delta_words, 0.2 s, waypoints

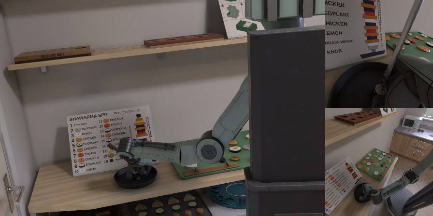R -188 723 1427, -28 93 24, 65 0 76, 9, tips 23 36 129, 25 75 131, 8 54 76, -13 52 67. Base. Camera 1617, -3 28 96, 100 9 0

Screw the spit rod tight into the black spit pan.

R near 1 tipnear 1 cw 13 close 9t500506498i500493497m500499501r500500500 B500500500
